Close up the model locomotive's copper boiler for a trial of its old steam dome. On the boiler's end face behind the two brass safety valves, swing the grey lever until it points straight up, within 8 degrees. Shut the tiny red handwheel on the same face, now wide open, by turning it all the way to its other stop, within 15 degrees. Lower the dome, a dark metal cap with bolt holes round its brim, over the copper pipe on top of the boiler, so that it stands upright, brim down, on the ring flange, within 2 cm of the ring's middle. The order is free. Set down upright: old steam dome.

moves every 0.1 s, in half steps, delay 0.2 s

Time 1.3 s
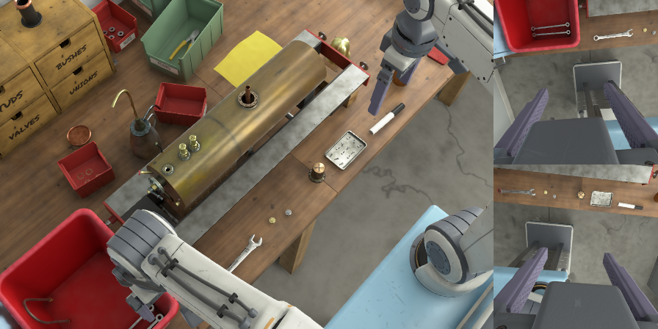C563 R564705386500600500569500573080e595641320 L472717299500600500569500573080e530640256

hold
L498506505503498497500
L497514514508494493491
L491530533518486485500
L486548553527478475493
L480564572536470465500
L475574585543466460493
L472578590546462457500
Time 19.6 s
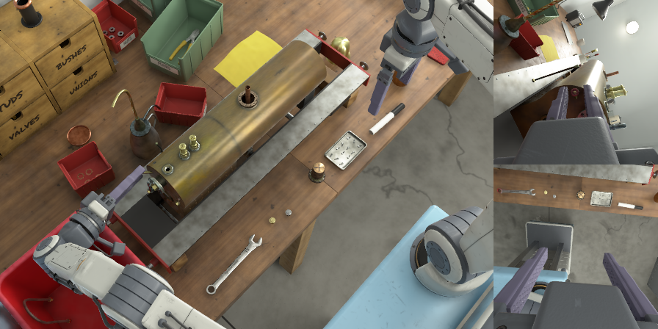C563 R564705386500600500569500573080e595641320 L442771379555518582533405499022e459716297

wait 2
L495496491500502500503
L487490482500502500511
L478470464
L472448451500500500508
L475418445
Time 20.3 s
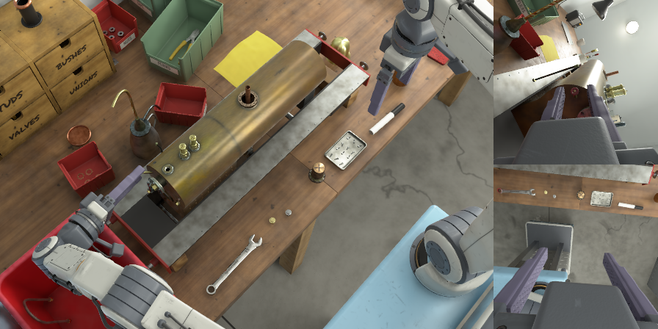C563 R563705386500600500569500573080e595641320 L441770378555518582533405499032e458716296

L483398449500500500506
L489390455
L494394462
L495414470
L498438479
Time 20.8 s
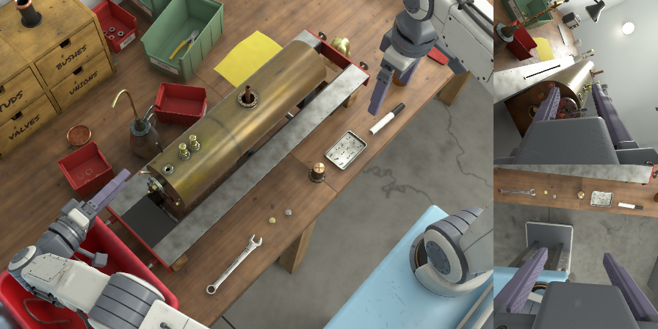C563 R564705386500600500569500573080e595641320 L437754368555518582533406499046e458700289

L499464487
L500482494500500500503
hold
hold
hold
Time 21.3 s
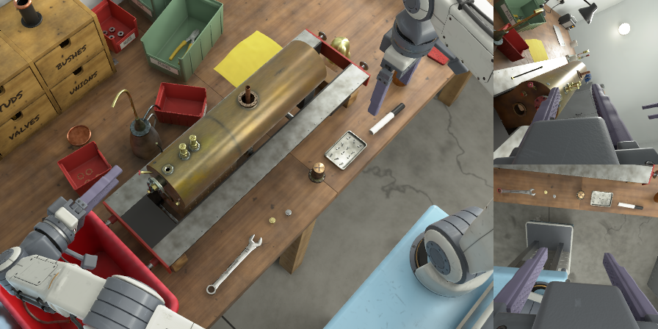C563 R564705386500600500569500573080e595641320 L437743364555518582533406499049e459694287

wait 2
R499516503
R496534506500500500497
R490568512
R486594518
R483620522
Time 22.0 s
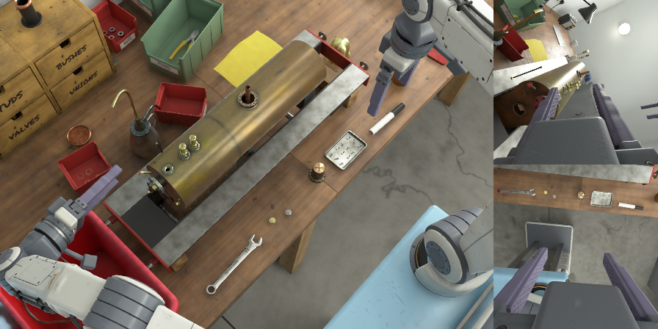C563 R563708386500600500569500573077e595640321 L437743364555518582533406499049e459694287

R481634524500500500495
R480640525 L500500500
R480644527
R478644528
R478644528501500502496
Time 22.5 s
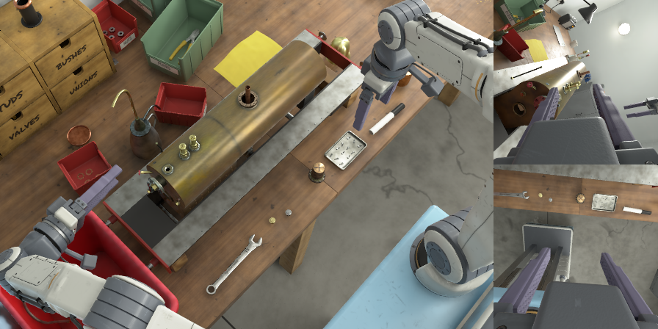C563 R560732391500600499569500573072e589641332 L437743364555518582533406499049e459694287

R478644526
R480644525503500501497
R480644525
R480644527
R480644527500500500500
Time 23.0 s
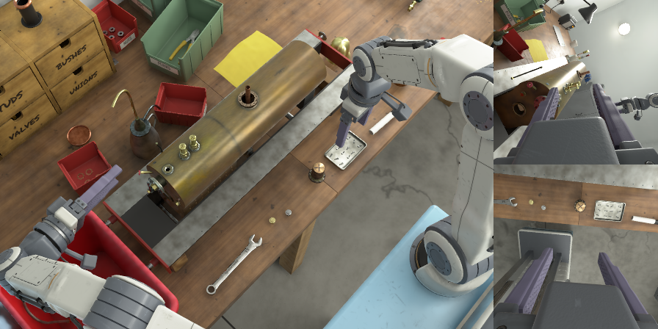C563 R555761396500600500569500573065e579647352 L437743364555518582533406499049e459694287

R480644527500500500495
R480644527
R478642526
R480638525
R481628522
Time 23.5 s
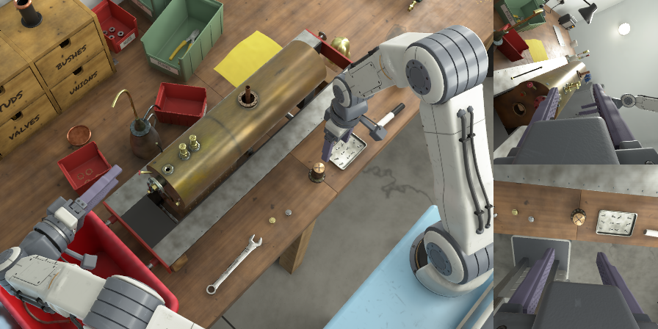C563 R551789402500600499569500573060e567663373 L437743364555518582533406499049e459694287

R486604518
R491578514501500502497
R493546509
hold
hold
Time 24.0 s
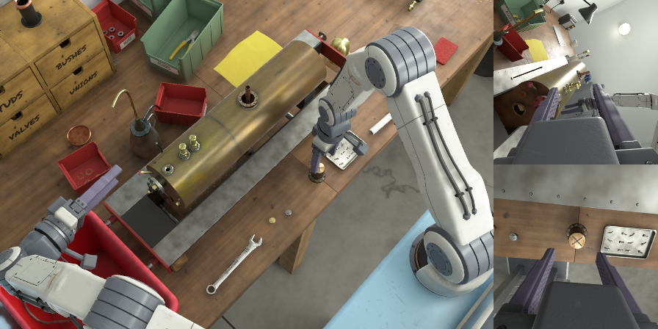C563 R548811405500600499569500573057e560679385 L437743364555518582533406499049e459694287

hold
hold
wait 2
R500514500
R501530502502500499497
R501556502
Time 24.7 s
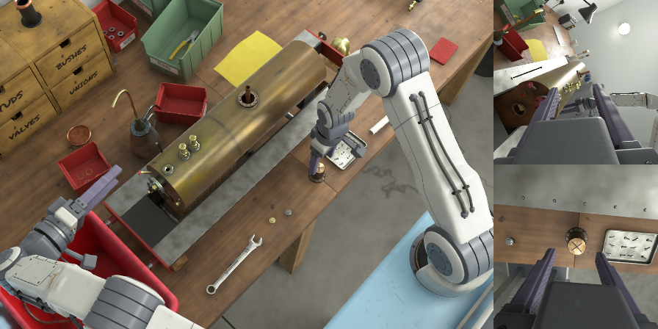C563 R548813406500600500569500573057e559680385 L437743364555518582533406499049e459694287

R501572502502500499497
R501572502
R501560502500500500495
R501540502
R500522500
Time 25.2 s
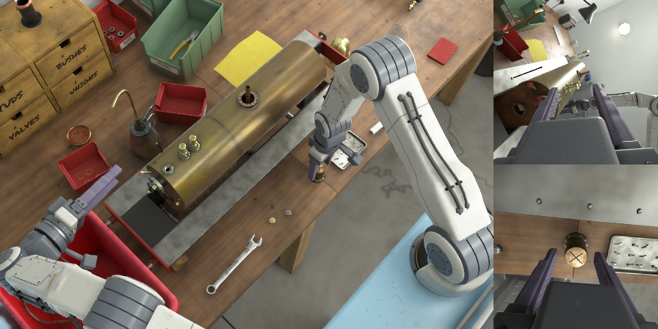C563 R548825406500600500569500573047e557691390 L437743364555518582533406499049e459694287

hold
R500504500
hold
R500500500500500500460
R500500500500500500460
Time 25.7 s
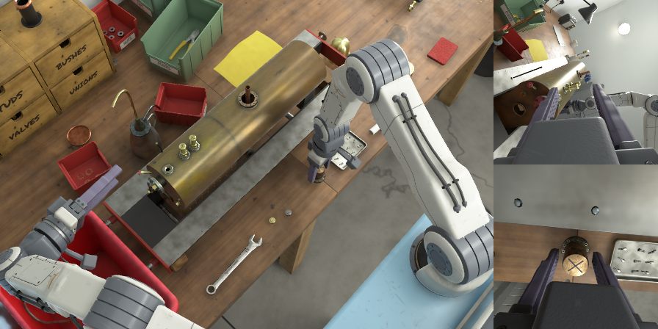C563 R548828406500600500569500573047e556693391 L437743364555518582533406499049e459694287

R500500500500500500468
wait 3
R500484500
R500464500
R498428501
R497398499
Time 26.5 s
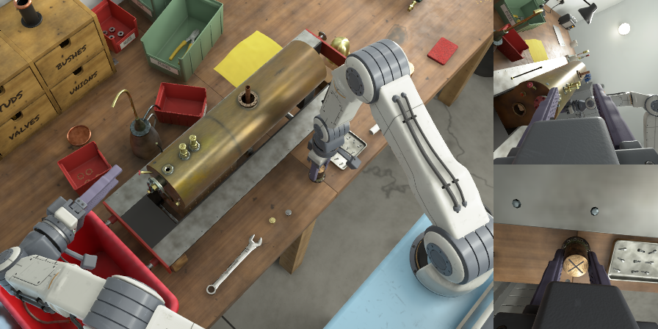C563 R548828406500600500569500573032e557692390 L437743364555518582533406499049e459694287

R494370500
R490358502
R484352504
R481350505
R473350508
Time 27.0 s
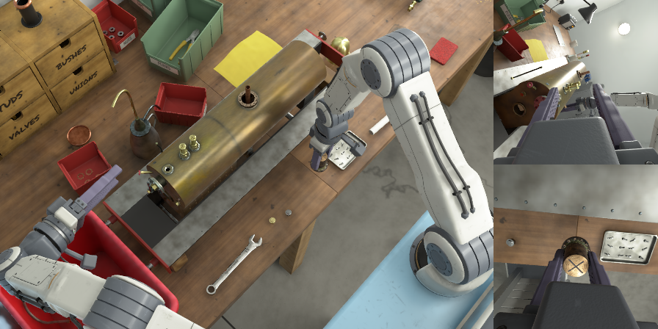C563 R546806407500600501569500573032e561672380 L437743364555518582533406499049e459694287

R469352508
R463354510
R457356512
R450358515
R441362518
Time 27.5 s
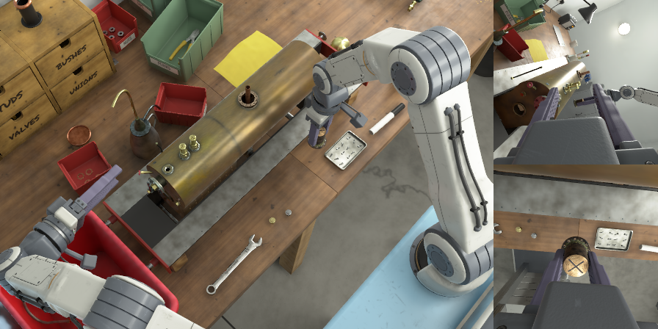C563 R541777408500600500569500573032e567657365 L437743364555518582533406499049e459694287

R428372523
R412384527
R394402532
R381424535
R373450538
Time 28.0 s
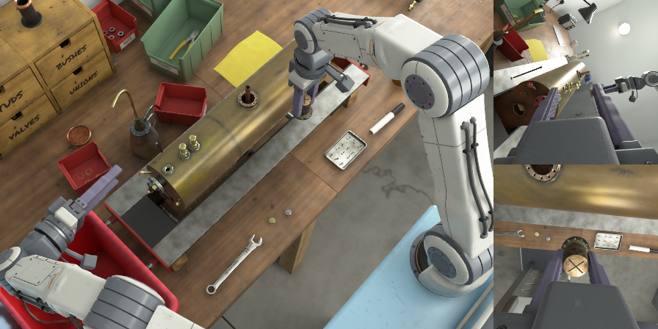C563 R527751413500600500569500573032e565655360 L437743364555518582533406499049e459694287

R376472539
R395488534
R422496526
R454500515
R477500507
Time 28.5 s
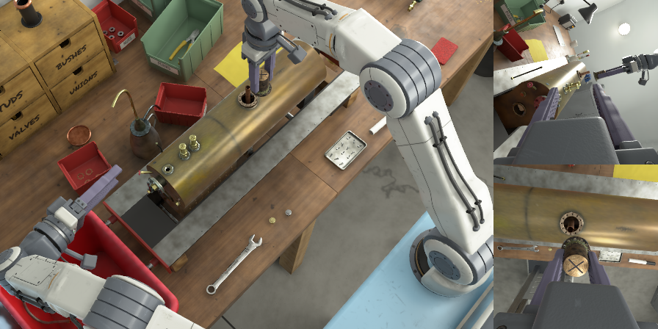C563 R504743419501600500569500573032e552667367 L437743364555518582533406499049e459694287

hold
hold
hold
hold
R503510503
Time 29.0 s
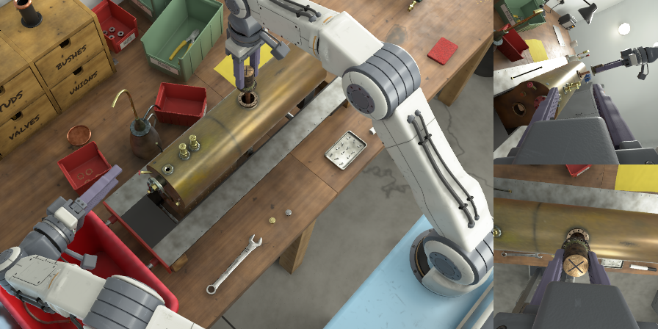C563 R500743421500600500569500573032e550669368 L437743364555518582533406499049e459694287

R506524504500502500500
R506544504
R505558502
R502562499
R502556499
R500544500
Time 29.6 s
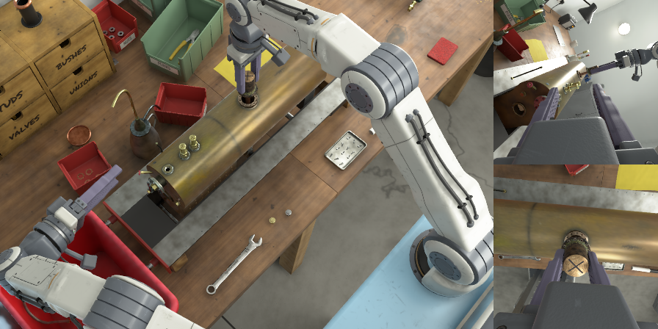C563 R501751421500600500569500572032e550670370 L437743364555518582533406499049e459694287

R500532500
R500518500
hold
hold
hold
